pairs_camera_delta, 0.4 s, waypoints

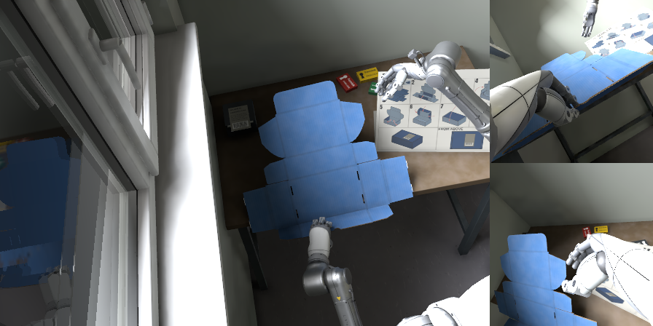R 444 -223 1622, -56 72 42, -6 -54 84, 35, tips 14 25 134, 25 76 135, 6 76 135, -11 77 131. L 278 220 1702, 27 -18 95, 11 98 15, 0, tips 17 -42 134, 26 -56 135, 7 -57 135, -11 -55 131. Base. Camera 2373, -15 -55 -82

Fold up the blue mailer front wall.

R: position x=+0 y=-1 z=+1 grip=+1 thumb thumb_x=+0 thumb_y=+0 thumb_z=+0 index index_x=+0 index_y=+0 index_z=+0 middle middle_x=+0 middle_y=+0 middle_z=+0 ring ring_x=+0 ring_y=-1 ring_z=+0 | L: position x=+2 y=+5 z=+14 rotation rx=+4.7 ry=-1.1 rz=-0.3 thumb thumb_x=+3 thumb_y=-32 thumb_z=-16 index index_x=-5 index_y=+18 index_z=-9 middle middle_x=+0 middle_y=+9 middle_z=-4 ring ring_x=+0 ring_y=+4 ring_z=-2 | base forward=+0 left=+0 turn_left=+0.0
